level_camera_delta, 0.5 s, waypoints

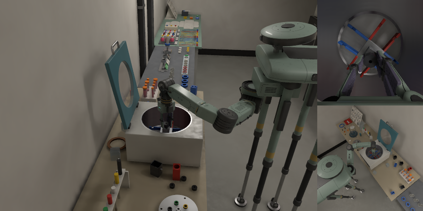R 38 874 1248, 0 100 0, 87 0 50, 33. Base. Camera 1036, 0 52 86, 100 0 0

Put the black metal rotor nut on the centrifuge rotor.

R501502501500625500488 B500500500
